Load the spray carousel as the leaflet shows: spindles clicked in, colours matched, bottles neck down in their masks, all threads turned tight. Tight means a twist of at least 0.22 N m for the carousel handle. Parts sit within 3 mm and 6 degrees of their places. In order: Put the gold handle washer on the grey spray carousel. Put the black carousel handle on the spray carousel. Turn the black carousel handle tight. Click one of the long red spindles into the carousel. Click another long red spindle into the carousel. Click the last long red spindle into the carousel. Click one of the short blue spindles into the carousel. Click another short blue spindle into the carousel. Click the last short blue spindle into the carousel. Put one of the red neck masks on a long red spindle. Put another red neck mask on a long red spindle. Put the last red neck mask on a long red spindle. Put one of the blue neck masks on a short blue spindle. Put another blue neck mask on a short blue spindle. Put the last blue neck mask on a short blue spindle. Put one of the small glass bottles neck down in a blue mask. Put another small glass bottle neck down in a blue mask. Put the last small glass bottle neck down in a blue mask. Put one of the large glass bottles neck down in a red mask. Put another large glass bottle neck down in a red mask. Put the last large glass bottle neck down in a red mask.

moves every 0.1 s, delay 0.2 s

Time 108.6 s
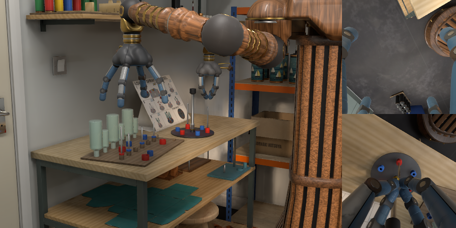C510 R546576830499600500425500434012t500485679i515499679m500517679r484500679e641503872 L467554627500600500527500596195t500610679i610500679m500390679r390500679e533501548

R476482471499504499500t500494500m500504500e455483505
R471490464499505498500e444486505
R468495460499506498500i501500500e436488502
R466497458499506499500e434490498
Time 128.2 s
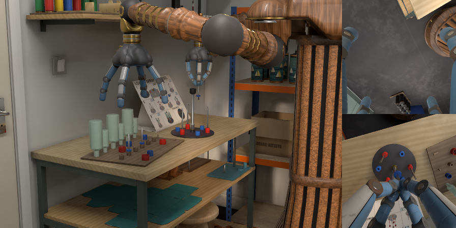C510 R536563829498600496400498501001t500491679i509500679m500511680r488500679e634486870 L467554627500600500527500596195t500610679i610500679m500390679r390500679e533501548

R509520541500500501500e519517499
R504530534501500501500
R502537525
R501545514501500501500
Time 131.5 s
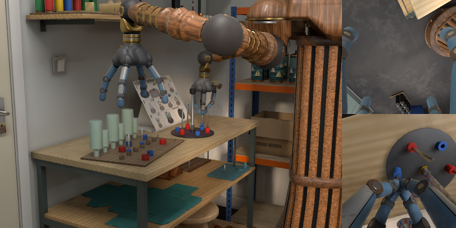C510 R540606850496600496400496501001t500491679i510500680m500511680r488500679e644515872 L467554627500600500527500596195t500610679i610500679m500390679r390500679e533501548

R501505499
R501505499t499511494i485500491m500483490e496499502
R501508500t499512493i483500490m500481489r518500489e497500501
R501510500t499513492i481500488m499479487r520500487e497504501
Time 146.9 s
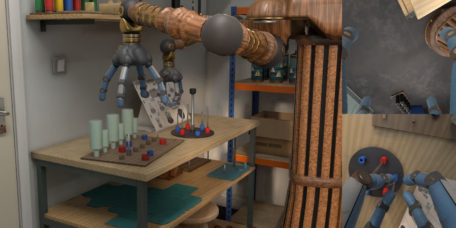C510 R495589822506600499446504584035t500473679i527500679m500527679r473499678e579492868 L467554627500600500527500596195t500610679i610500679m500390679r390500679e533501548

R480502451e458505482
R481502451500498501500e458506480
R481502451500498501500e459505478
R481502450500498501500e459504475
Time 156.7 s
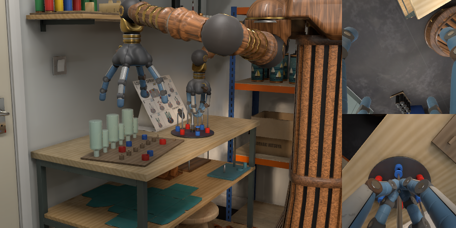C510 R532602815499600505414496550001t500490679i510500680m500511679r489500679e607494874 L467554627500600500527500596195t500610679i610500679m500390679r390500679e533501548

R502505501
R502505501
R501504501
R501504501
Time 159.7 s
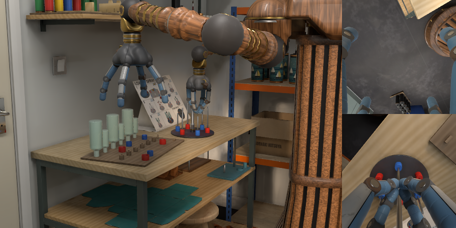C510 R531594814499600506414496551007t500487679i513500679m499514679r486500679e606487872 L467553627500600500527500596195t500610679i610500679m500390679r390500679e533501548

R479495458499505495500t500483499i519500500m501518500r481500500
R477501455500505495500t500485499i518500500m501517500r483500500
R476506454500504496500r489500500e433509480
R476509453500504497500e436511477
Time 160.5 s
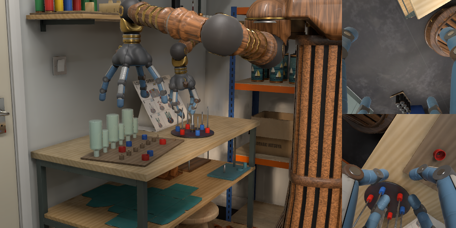C510 R512593778512599506421506561062t500459679i541500679m500541679r459500678e555491855 L467554627500600500527500596195t500610679i610500679m500390679r390500679e533501548

R476511455500502500500
R477512455500502499500e457517463
R476512456500502500500e460514460
R476512456e464515460
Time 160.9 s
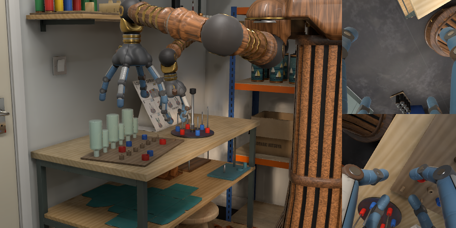C510 R501599757514599506423507564062t500459679i541500679m500541679r459500678e534497839 L467554627500600500527500596195t500610679i610500679m500390679r390500679e533501548

R476512456500501501500e467517460
R476512456500501501500e469517457
R476512456500501501500e472516456
R476511456500501501500e474515453
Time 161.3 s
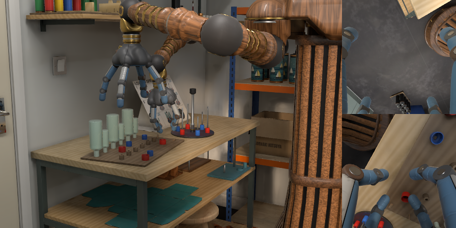C510 R491605737515599507425507565062t500459679i541500679m500541679r459500678e519504821 L467554626500600500527500596195t500610679i610500679m500390679r390500679e533501548

R475511456e477516453
R476511456500501501500e480518453
R479510461e484516457
R483508468e489512465
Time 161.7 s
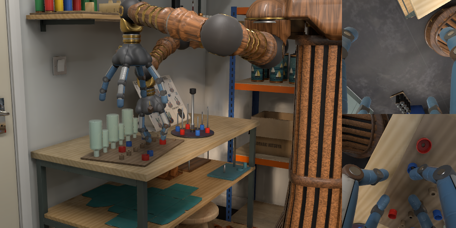C510 R479610717516598508426507567062t500459679i541500679m500541679r459500678e509511800 L467554626500600500527500596195t500610679i610500679m500390679r390500679e533501548

R488506479e493509475
R493503488e496507485
R497500495e498503492
Re499501496
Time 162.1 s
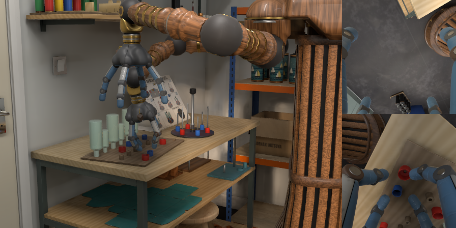C510 R472614704516598508426506567062t500459679i541500679m500541679r459500678e505514789 L467554626500600500527500596195t500610679i610500679m500390679r390500679e533501548

R501499501500500500500
R501499501
hold
hold
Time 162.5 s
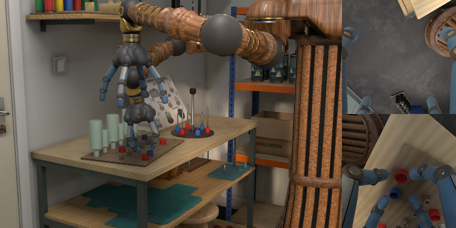C510 R472614704516598508426506567062t500459679i541500679m500541679r459500678e505514788 L467554627500600500527500596195t500610679i610500679m500390679r390500679e533501548

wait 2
R502498502
hold
R501499501
hold
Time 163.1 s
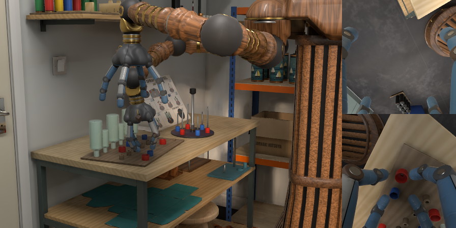C510 R472614704516598508426506567062t500459679i541500679m500541679r459500678e505514789 L467554627500600500527500596195t500610679i610500679m500390679r390500679e533501548

hold
R502502500t500505500i496500500m500495500r504500500
R502506500
R501511501t500505500i496500500
R501515501t500505500i496500500m500495500r504500500
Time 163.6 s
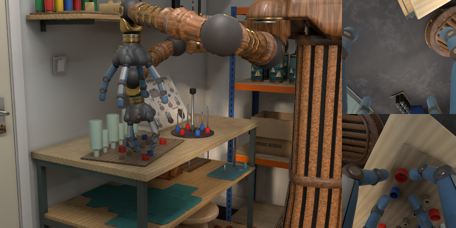C510 R472615704516598508426506567058t500462679i540500679m500539679r460500678e505515788 L467554627500600500527500596195t500610679i610500679m500390679r390500679e533501548

R501517500t500505500i496500500m500495500r504500500
R501516500t500505500i496500500m500495500r504500500
R502512500t500505500i495500500m500495500r504500500e500507497
R502507501t500505500i496500500m500495500r504500500e500503498
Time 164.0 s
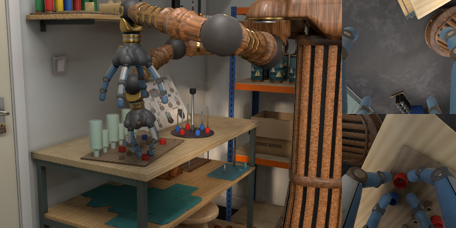C510 R472622704516598508426506567046t500468679i535500679m500534679r465500678e505520787 L467554627500600500527500596195t500610679i610500679m500390679r390500679e533501548

R501502501t500505500i495500500m500495500r504500500e500502498
Rt500505500i495500500m500495500r504500500e500502499
Rt500505500i495500500m500495500r504500500
Rt500505500i495500500m500495500r504500500
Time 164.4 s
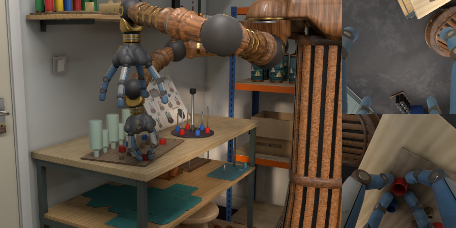C510 R472625703516598508426506567034t500474679i530500679m500528679r469500679e505521787 L467553626500600500527500596195t500610679i610500679m500390679r390500679e533501548

Rt500501500i495500500m500498500r504500500
Rt500500499i495500500m500500499r504500500
Ri498500500r504500500
Ri500500499r505500500
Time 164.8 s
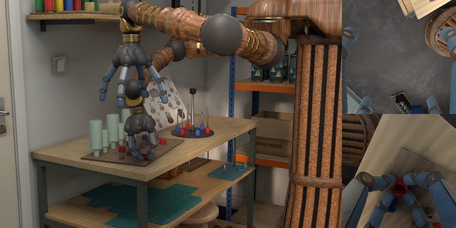C510 R472625703516598508426506567029t500477680i525500679m500525680r474500679e505521787 L467554627500600500527500596195t500610679i610500679m500390679r390500679e533501548

Rt500504499i495500498m500494498r503500498
Rt500507497i489500495m500489496r508500495
Rt500508496i487500494m500488495r509500494
hold
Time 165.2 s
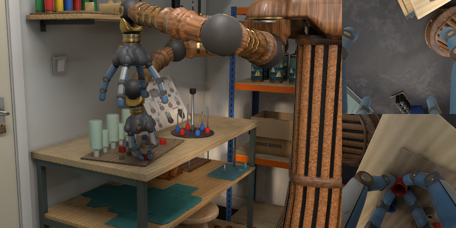C510 R472625704516598508426506567027t500477679i523499679m500525679r476500678e505521787 L467554627500600500527500596195t500610679i610500679m500390679r390500679e533501548

Rt500507497i489501495r509500496
hold
hold
R501495501
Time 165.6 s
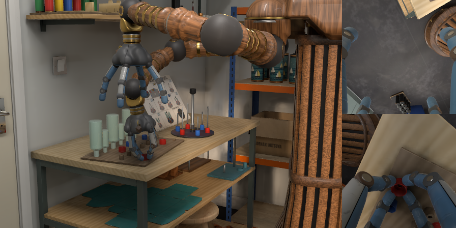C510 R472625704516598508426506567026t500478679i523500679m500524679r476500678e505521787 L467554627500600500527500596195t500610679i610500679m500390679r390500679e533501548

R501490502
R502484506499501500500
R502480512499502500500
R503476523500503500500e504484520
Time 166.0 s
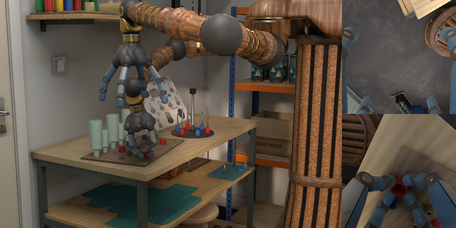C510 R472621704516599507426507567026t500478679i523500679m500524679r476500678e505519789 L467554626500600500527500596195t500610679i610500679m500390679r390500679e533501548

R504475532500504500500e508481527 Le498501501
R504476540500505500500e511483533
R504478546500506500500t500508496i487501493m501487494r511500495e515485538
R504480549500507500500t500509495i486501492m501486493r512500494e517485538
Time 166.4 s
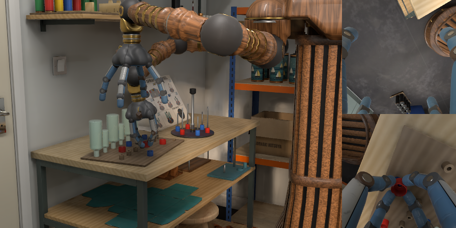C510 R473611717515599506430506572026t500478679i523500679m500524679r476500678e509511802 L467554627500600500527500596195t500610679i610500679m500390679r390500679e533501548

R505481550500507499500i485501492m501485493r513500494
R505482550500507499500
R505484550501508499500e522489535
R506486551501508499500e524488534
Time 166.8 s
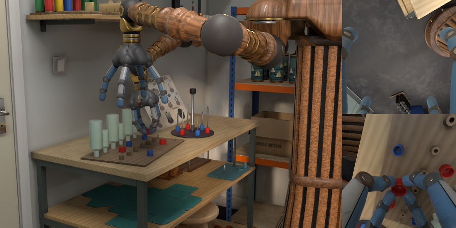C510 R474602739515599504438507578026t500478678i522500678m500524679r476500678e519504821 L467554627500600500527500596195t500610679i610500679m500390679r390500679e533501548

R506486551501508499500t500507497i488500494m501487494r511499495e524490531
R506486551500509499500t500506497i490501495m502490495r509499496e526492531
R506486550500509499500i489501495m502489495e527490529
R506486551500508500500i490501495e527492527
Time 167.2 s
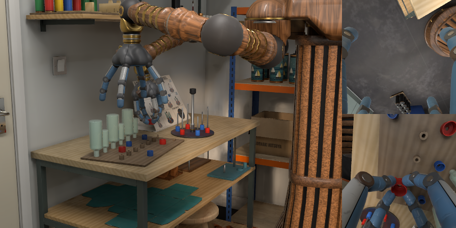C510 R476596761517599502449507586026t500478678i522500679m500524679r476500678e531499836 L467554627500600500527500596195t500610679i610500679m500390679r390500679e533501548

R507486551501509500500m501490495e528491525
R508486550500509499500e528492523
R509486550500509499500i489501495e529493522
R510486550500510499500e529493520
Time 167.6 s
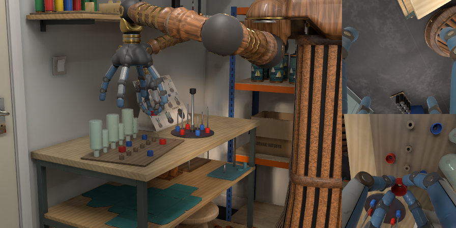C510 R479590783517599500461507592026t500478678i523500679m500524679r476500678e544494849 L467554627500600500527500596195t500610679i610500679m500390679r390500679e533501548

R511486550500511499500e530493519
R511485550500510499500e529494517
R511485550500510499500e526494514
R511486550500510499500e526495513
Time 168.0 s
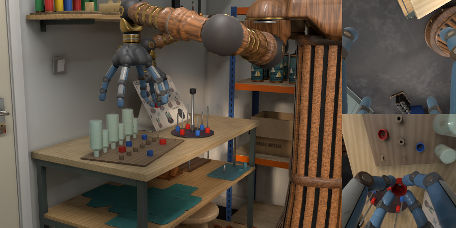C510 R483584805518598496476508597026t500478678i523500679m500524679r476500678e559491858 L467554627500600500527500596195t500610679i610500679m500390679r390500679e533501548

R512487549499510499500e526496512
R517489546499510499500e529496512
R523492543500509499500e530496511
R530496539501508500500e533496511
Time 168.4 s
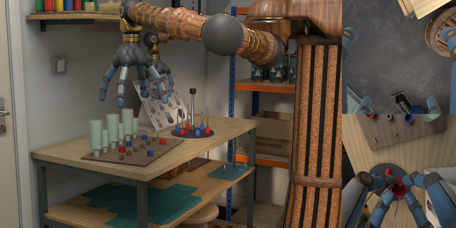C510 R488579826518598492491510599026t500478678i523500679m500524679r476500678e573488864 L467554627500600500527500596195t500610679i610500679m500390679r390500679e533501548

R536499535501507500500e538495511
R541501532502506500500
R542503530502506501500
R540507528501506501500
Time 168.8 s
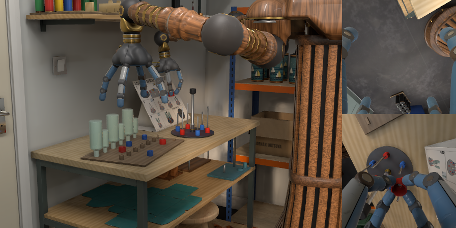C510 R502578842517598492502508600026t500478678i523500679m500524679r476500678e591485869 L467553627500600500527500596195t500610679i610500679m500390679r390500679e533501548

R536510525500505500500e534502505
R528514519500504500500
R519516513501503500500
R510515506
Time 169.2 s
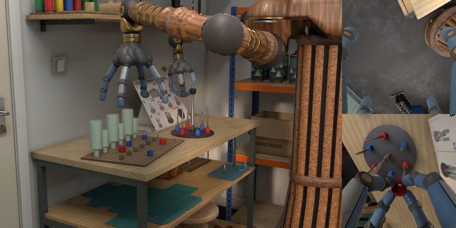C510 R518583853515598491510507599026t500478678i523500679m500524679r476500678e607486872 L467553627500600500527500596195t500610679i610500679m500390679r390500679e533501548

R504511502
R502506500
hold
hold
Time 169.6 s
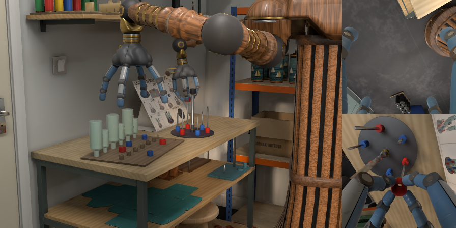C510 R520588855515598492511507599026t500478678i523500679m500524679r476500678e609489873 L467554627500600500527500596195t500610679i610500679m500390679r390500679e533501548

hold
R501499500
hold
hold
R501499499
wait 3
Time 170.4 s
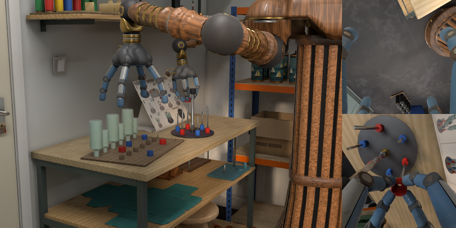C510 R520588854515599492511507599026t500478678i523500679m500524679r476500678e609489873 L467553627500600500527500596195t500610679i610500679m500390679r390500679e533501548

R500501500
R500502500
R501504499
R501507499
R501513499
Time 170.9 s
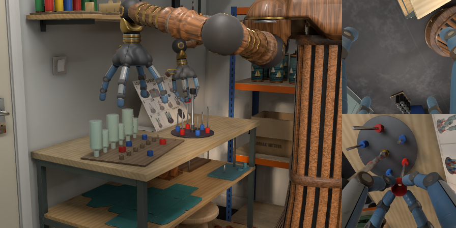C510 R520589854515599492511507599026t500478678i523500679m500524679r476500678e609490873 L467553627500600500527500596195t500610679i610500679m500390679r390500679e533501548

R501519500e495511502
R501525500e493513502
R501529500e491515502
R501532499i488501494m502489495r510499495
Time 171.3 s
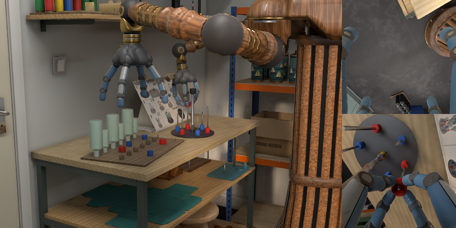C510 R520597854515598492511507599026t500478678i523500679m500524679r476500678e607494874 L467554627500600500527500596195t500610679i610500679m500390679r390500679e533501548

R501532499
R501529500t500508496i486501492m502488494r511499494
R501525500i485501492m502486493r512499494
R501519499t500509496i484501492r513499494
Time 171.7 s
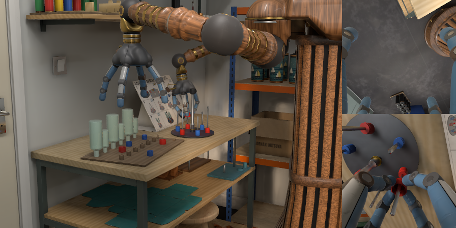C510 R520611854515598491511507599026t500478678i523500679m500524679r476500678e605503875 L467553627500600500527500596195t500610679i610500679m500390679r390500679e533501548

R501513499e494506500
R501507500t500507496i487501493m502488494r510499495e496503500
R500503500t500506497i489502494m501490495r508498496e497503500
hold
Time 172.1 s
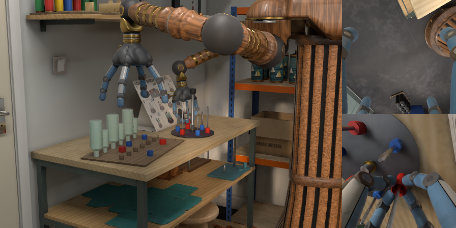C510 R520618854515598492511507599026t500478679i523499679m501524679r476500678e604506875 L467553627500600500527500596195t500610679i610500679m500390679r390500679e533501548

Rm502490496
Rr509499496
hold
Rt500505498i492501496m502492497r507500497
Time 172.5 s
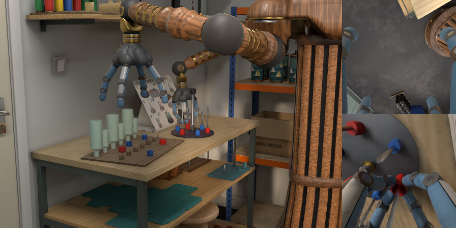C510 R520618854515599492511507599026t500478679i522500678m500524679r476499678e604507875 L467553627500600500527500596195t500610679i610500679m500390679r390500679e533501548

R501496499t500502499i497500499m501497499r502500499
R501491499t500499500i501500500m500501500r499500500
R501484500t500499500i501500500
R501477500t500498500i502500500m500502500r498500500
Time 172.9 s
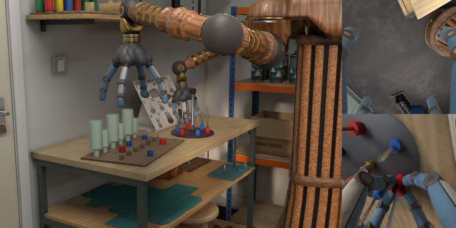C510 R520617854515599492511507599028t500477679i524500679m500525679r475500678e604506875 L467554627500600500527500596195t500610679i610500679m500390679r390500679e533501548

R501471499t500498500m500502500r498500500e501482498
R501467500t500494500i506500500m500506500r494500500
R501465500t500489500i511500500m500511499r489500500
R500466499t500485500i515500500m500514500r485500501
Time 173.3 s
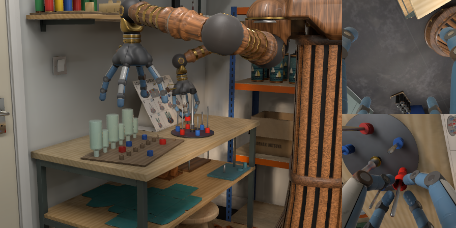C510 R520605854515599492511506599034t500474679i526500679m500528679r472500678e606498874 L467553627500600500527500596195t500610679i610500679m500390679r390500679e533501548

R495471496500498500500m500510500r490500501
R487476493500495501500e486487496
R477485488500492501500
R470492483501490502500
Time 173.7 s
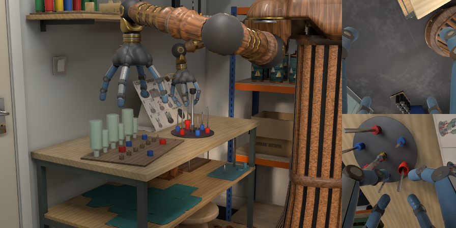C510 R517592853514599493507506600061t500459679i540500679m500540679r459500679e606491873 L467553627500600500527500596195t500610679i610500679m500390679r390500679e533501548

R466501475501487503500
R466506469502485505500e463507495
R470510464502484506500e467508495
R475511459501483506500e470511495
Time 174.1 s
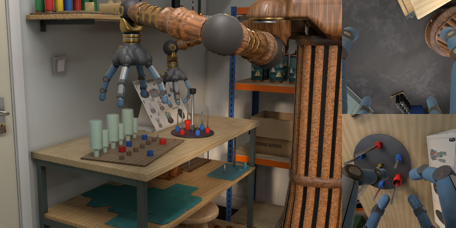C510 R502592843511599497488505599062t500459679i541500679m500541679r459500679e592493871 L467554627500600500527500596195t500610679i610500679m500390679r390500679e533501548

R480513456500483506500e471511494
R483514455500483506500e473512494
R486515454500483506500e475513494
R490516453499484506500e477514494
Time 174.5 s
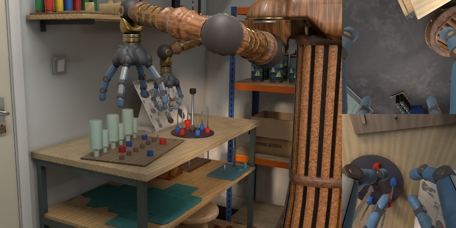C510 R492598824504600500463502593062t500459679i541500679m500541679r459500679e580497869 L467553627500600500527500596195t500610679i610500679m500390679r390500679e533501548

R495515453499484506500e479514494
R498515452499483506500e480514494
R500516451498483506500e478516492
R500515452498483506500e479516492
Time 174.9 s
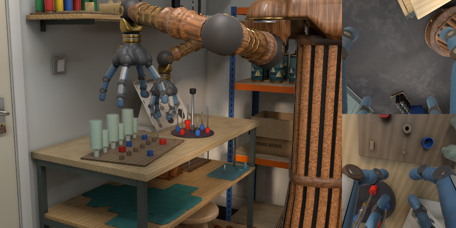C510 R489605803495600499441498580062t500459679i541500679m500541679r459500679e570502866 L467554627500600500527500596195t500610679i610500679m500390679r390500679e533501548

R501514453497483505500e479516491
R502513454497483505500e479517490
R502511459497485504500e481514491
R503509466498488503500
